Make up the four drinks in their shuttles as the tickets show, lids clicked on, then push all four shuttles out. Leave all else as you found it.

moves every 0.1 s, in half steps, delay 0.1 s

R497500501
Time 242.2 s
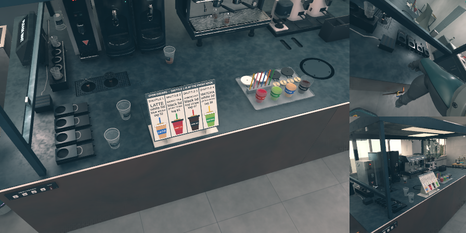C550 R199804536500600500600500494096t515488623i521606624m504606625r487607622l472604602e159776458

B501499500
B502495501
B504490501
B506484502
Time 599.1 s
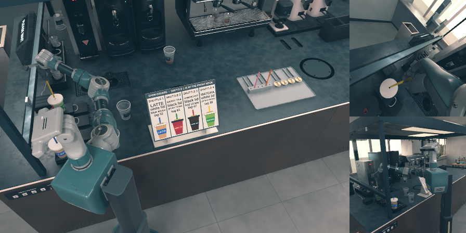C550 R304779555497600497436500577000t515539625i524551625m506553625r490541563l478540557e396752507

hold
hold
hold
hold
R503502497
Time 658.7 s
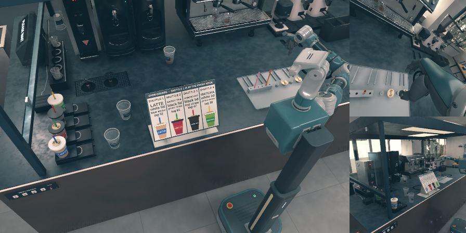C550 R681782628500600500513500599058t514510624i524583626m507583626r490540566l479540559e724756538

B498493494
hold
hold
hold
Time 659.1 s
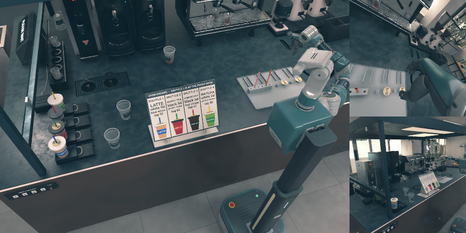C550 R686782627500600500515500599058t514510624i524583626m507583626r490540566l479540559e730756537

hold
hold
hold
hold
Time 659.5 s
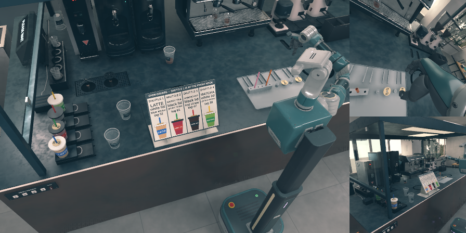C550 R686782627500600500515500599058t514510624i524583626m507583626r490540566l479540559e730756537

hold
R519512500500504500500
R542530506500510500500
R563544509502514501500
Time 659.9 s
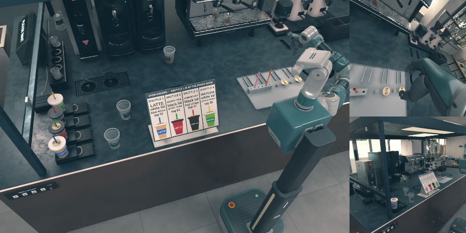C550 R689784628500600500517500599058t514510624i524583626m507583626r490540566l479540559e730756536

R574552511503516499500
R578556512503518499500
R578558512503518499500
R572562512503518499500
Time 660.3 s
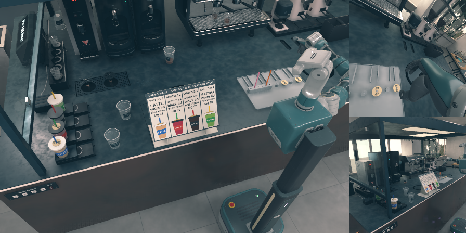C550 R708798631501600501530499595058t514510624i524583626m507583626r490540566l479540559e735759531

R566568510502516501500
R551578507502510501500
R533588503503506499500
R516596501e490524503
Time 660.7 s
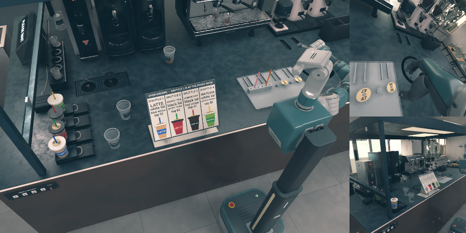C550 R719813634500600502538498593058t514510624i524583626m507583626r490540566l479540559e735761530

R509598499
R506594500
R507588498
R505568498
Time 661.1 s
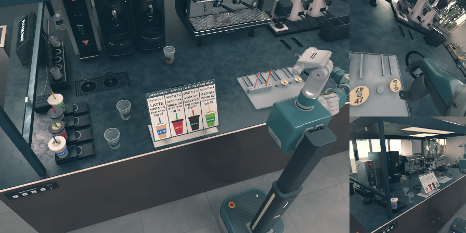C550 R721836634501600502538498592058t514510624i524583626m507583626r490540566l479540559e732769531

R503548497
R501532496
R501520498
R499508497
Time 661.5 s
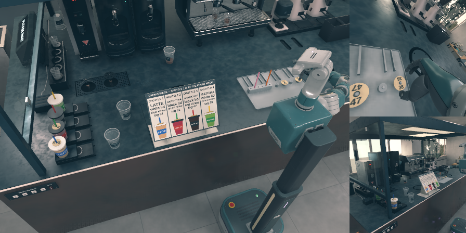C550 R722844634501600502538498592058t514510624i524583626m507583626r490540566l479540559e730772531

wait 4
R499498497
hold
hold
R498516495500502500500
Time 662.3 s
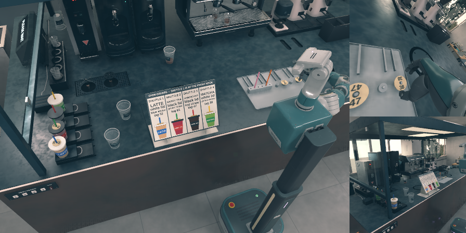C550 R722845635501600502538498592058t514510624i524583626m507583626r490540566l479540559e729773532

R498534495
R497534497
R497522497500500500500
R498510495
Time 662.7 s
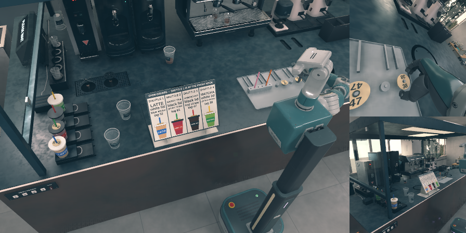C550 R722851635501600502539498592058t514510624i524583626m507583626r490540566l479540559e727776533

R498502495
hold
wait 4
Rt501506501i500495500m500495500
hold
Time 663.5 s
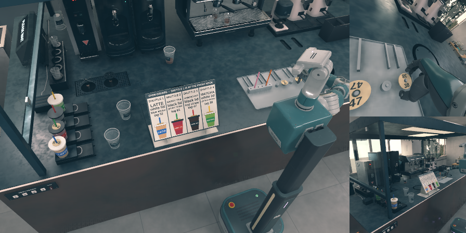C550 R722852634501600502539498592058t514510624i524583626m507583626r490540566l479540559e727776533

Rt500505500m500494500
Rt500504500i500494500m500494500
Rt500504500i500494500m500494500
Ri500494500m500494500
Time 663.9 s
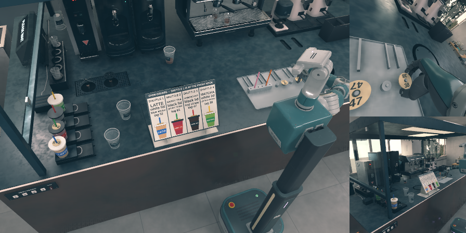C550 R722852634501600502539498592045t515517625i524577626m507576626r490540566l479540559e727776533

Rt500501499i500499499m500499499
Rt500505499i499498499m500499499r500501499l500500499
R499492497r500500497l500500498
R499484497t500506500m500497500
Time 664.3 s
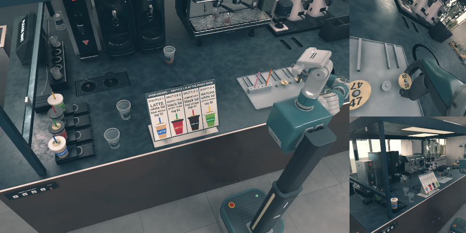C550 R722852634501600502539498592044t515516624i524575625m507575625r490540565l478540559e727776533

R499474497i500497500r500500497l501500498
R498466495
R499448496r500501498l501501498
R499424496e520466498
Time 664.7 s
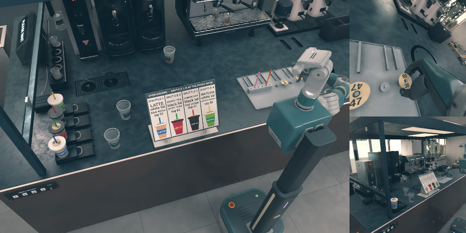C550 R722848634501600502539498592043t515517625i524575625m507574626r490540562l479540557e729774532

R497406497e520460498
R498400495497500501500e516464497
R498398495e513468498
R499398497e509472499
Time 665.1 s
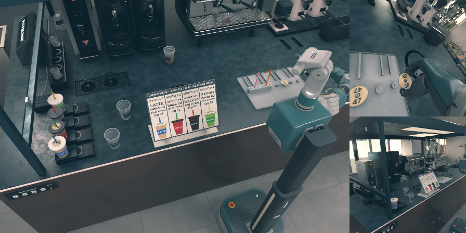C550 R722827634500600501539499592043t515517625i524574625m507574626r490541561l479541555e734764530

R496398499499498502500e505472504
R494398500499494502500
R489400502500490500500
R485400506501486498500
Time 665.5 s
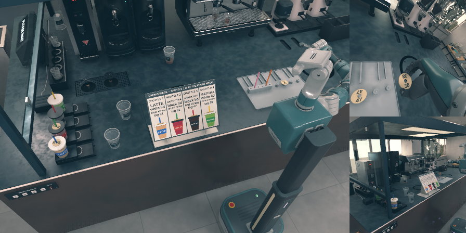C550 R721808635500600501538499593043t515517625i524574625m507574626r490541561l479541555e736760530

R480400508501482498500
R477402511501480498500
R477414511502480501500
R480434508502482501500
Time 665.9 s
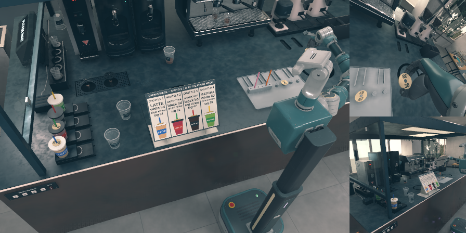C550 R717784638501600502524498597043t515517625i524574625m507574626r490541561l479541555e732754535

R486458504503488499500
R494480500
hold
hold
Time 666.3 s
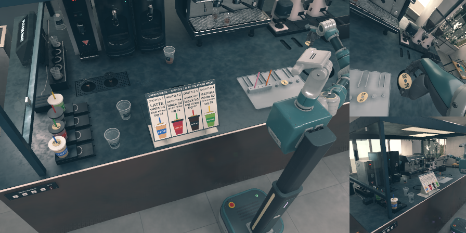C550 R715776639501600503517497599043t515517625i524574625m507574626r490541561l479541555e731753536

hold
B500502501
B501508504
B503517509
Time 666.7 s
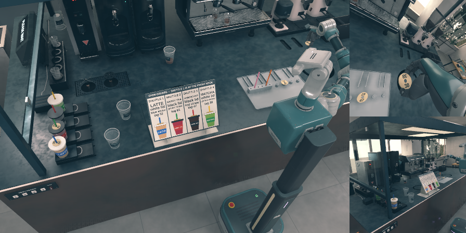C550 R715777639500600503517497599043t515517625i524574625m507574626r490541561l479541555e730753536

B505526514
B506535519
B507542523
R498498495 B507549527
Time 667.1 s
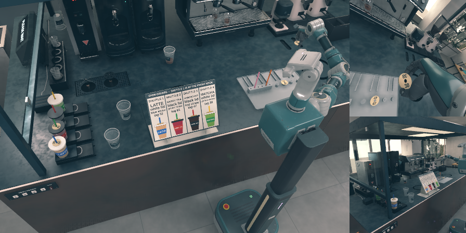C550 R693777640500600503512497599043t515517625i524574625m507574626r490541561l479541555e717753538

B508555530
B509560533
B509564535
B509567536
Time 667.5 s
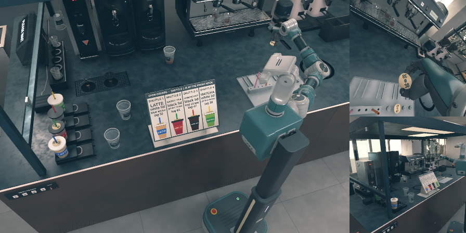C550 R644777638500600503502497600043t515517625i524574625m507574626r490541561l479541555e676753539

B510568537
Rt501505499 B510569538
B509569538
B509567536
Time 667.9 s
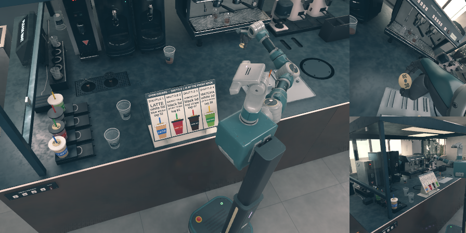C550 R599777632500600503492497600043t515517625i524574625m507574626r490541561l479541555e645753537

B509564535
B509560533
B508555530
B508549527
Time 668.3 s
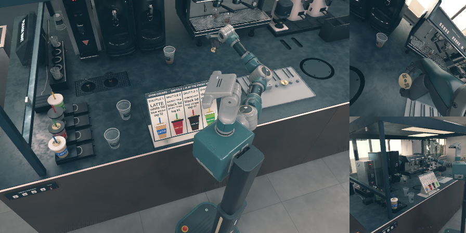C550 R548777619500600503480497598043t515517624i524574625m507574626r490541561l479541555e600753529

B507543523
B506535519
B504527515
B503518511
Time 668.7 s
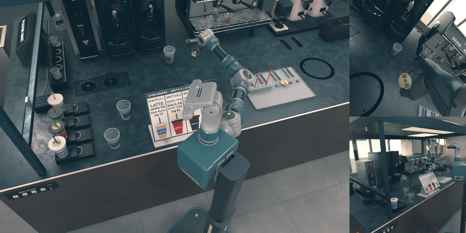C550 R524776611500600503475497597043t515517624i524574625m507574626r490541561l479541555e583753524

B501510505
B502504502
B506505504
B513510509
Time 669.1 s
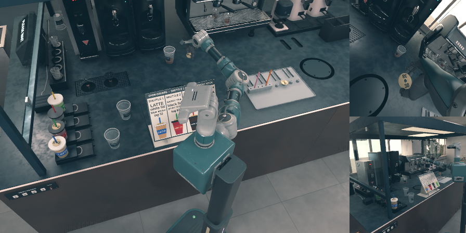C550 R518777608499600503473497596043t515517624i524574625m507574626r490541561l479541555e576753522

B519518514
B525525519
B531530523
B536534527
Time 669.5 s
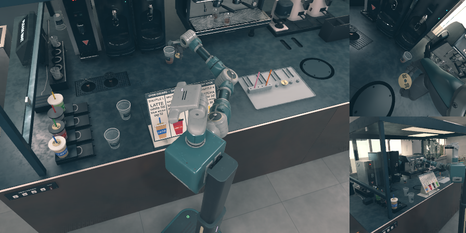C550 R490776607499600503468497595043t515517624i524574625m507574626r490541561l479541555e553753525

B540538530
B543542532
B546545534
B548547536
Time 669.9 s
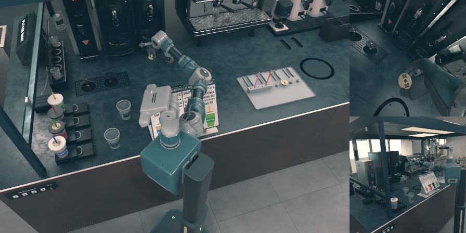C550 R452777604499600502460497592043t515517624i524574625m507574626r490541561l479541555e526753526

B550548537
B550549538
B550549538
B548548537
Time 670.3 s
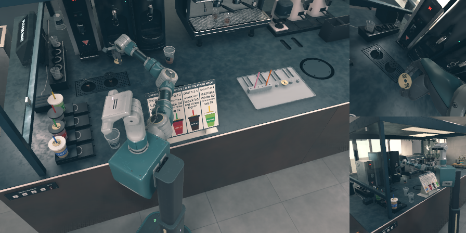C550 R399777593499600502450497587043t515517624i524574625m507574626r490541561l479541555e483753524

B547545535
B544543533
B541539530
B537535527
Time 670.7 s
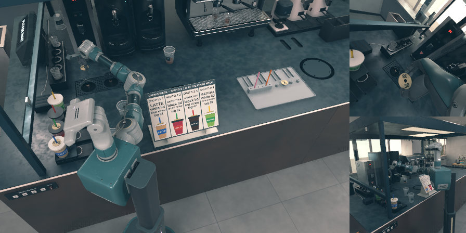C550 R352777577499600502441497581043t515517624i524574625m507574626r490541561l479541555e441753518

B532530524
B526526520
B521520516
B515514511
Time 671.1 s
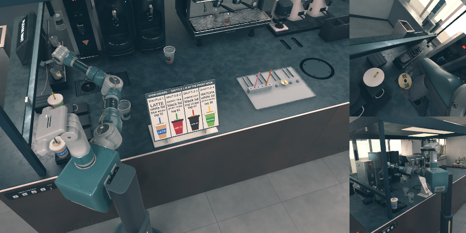C550 R319777563499600502436497576043t515517624i524574625m507574626r490541561l479541555e409753510

B509507506
hold
hold
hold
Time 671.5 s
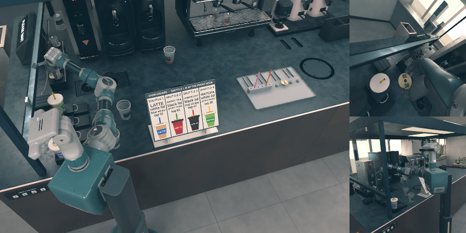C550 R315777562498600502435497576043t515517624i524574625m507574626r490541561l479541555e405753509

Rt499505500i500498500m500497499
hold
hold
hold
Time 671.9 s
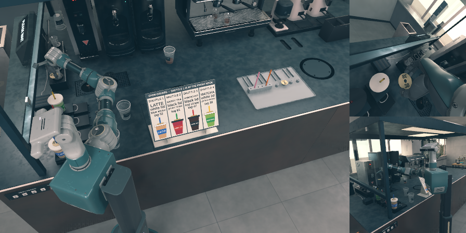C550 R315777561498600502435497576043t514517625i524574626m507574626r490541561l479541555e404753509

hold
R507520498
R510544501
R513562506500502500500
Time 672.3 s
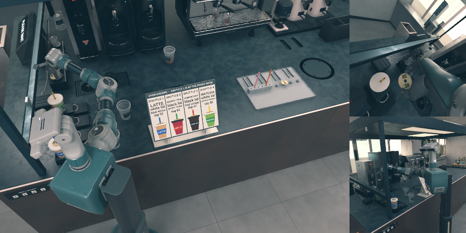C550 R315780562498600502435497576043t514517625i524574626m507574626r490541561l479541555e405754509

R514566507
R511558504
R510542501
R508526501t501505499
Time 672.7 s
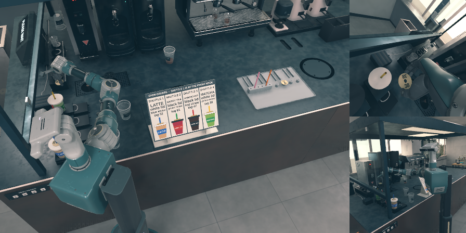C550 R318794564498600502435498576043t514517625i524574626m507574626r490541561l479541555e410758508

R505516498
R503508497
hold
hold
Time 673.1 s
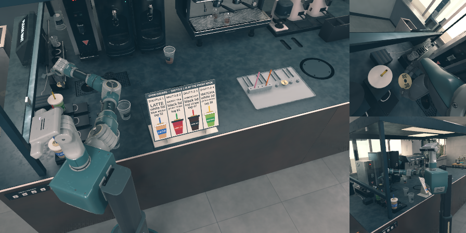C550 R319797564498600502435497576043t515517624i524574626m507574626r490541561l479541555e410759508

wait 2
R482502485
R462506476
R447508469500502500500
R447508469
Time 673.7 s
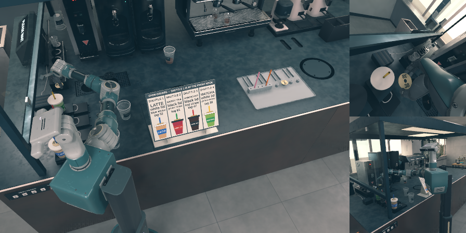C550 R313798561498600502435498576043t515517624i524574626m507574626r490541561l479541555e404760508

R457514472500500500500
R471520479
R486520487
R496516492
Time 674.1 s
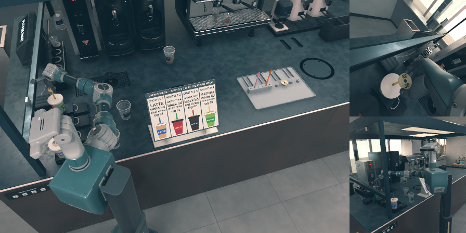C550 R304802556499600502436498577043t515517624i524574626m507574626r490541561l479541555e399762506

R501508496
hold
hold
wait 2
R501502496
